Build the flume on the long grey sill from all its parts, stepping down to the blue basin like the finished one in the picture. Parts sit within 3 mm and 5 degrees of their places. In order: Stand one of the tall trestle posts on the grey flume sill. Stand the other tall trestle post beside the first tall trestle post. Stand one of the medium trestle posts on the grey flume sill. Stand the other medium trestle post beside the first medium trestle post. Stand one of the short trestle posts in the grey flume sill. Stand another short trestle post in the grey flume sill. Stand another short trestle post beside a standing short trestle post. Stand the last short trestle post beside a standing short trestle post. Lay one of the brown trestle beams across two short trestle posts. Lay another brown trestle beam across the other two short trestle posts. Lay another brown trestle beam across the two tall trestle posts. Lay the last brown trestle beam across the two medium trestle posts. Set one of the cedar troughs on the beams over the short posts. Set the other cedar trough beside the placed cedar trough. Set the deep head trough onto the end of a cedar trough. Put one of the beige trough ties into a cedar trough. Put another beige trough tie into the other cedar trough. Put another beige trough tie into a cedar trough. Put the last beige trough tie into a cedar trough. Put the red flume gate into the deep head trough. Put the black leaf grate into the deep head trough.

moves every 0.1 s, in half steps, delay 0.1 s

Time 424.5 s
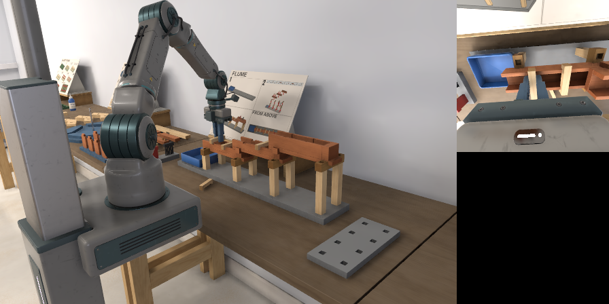C518 R486605599500600499566499425012e449493539

R500516500
R500500500
hold
hold
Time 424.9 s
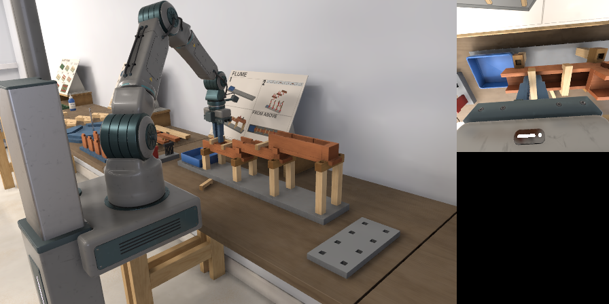C518 R486605599500600499566499425012e449493539

hold
hold
hold
R497480497
R490460490
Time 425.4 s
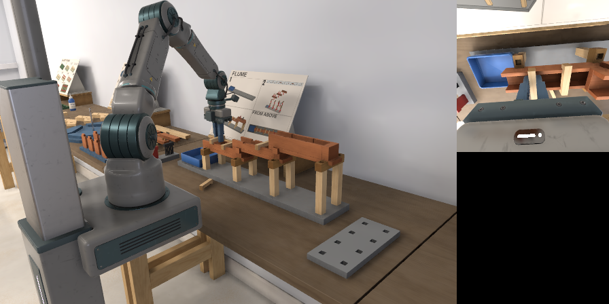C518 R485604599500600499566499425012e449492538

R461458468
R432474444499500501500
R413506432
R415536433
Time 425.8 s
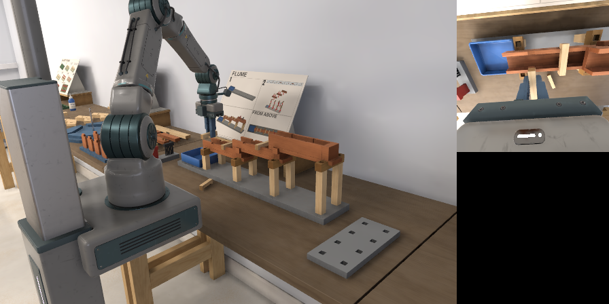C518 R474599589500600499566500425012e443484529

R431574445
R448600459
R464616468
R471614475
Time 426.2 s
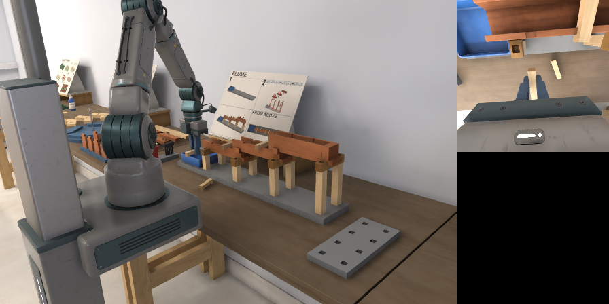C518 R462617580499600499566499425012e441487534

R481594482
R488568489
R496542496
R499524499
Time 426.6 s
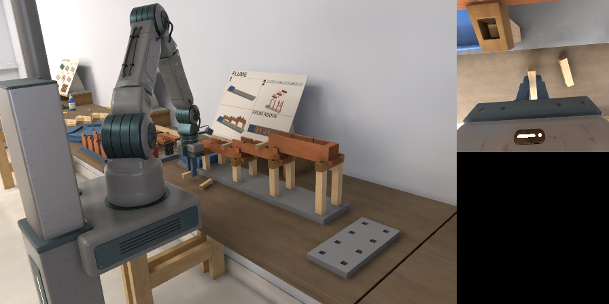C518 R459632578499600499566499425012e443495542

R500510500
hold
R499500499
hold
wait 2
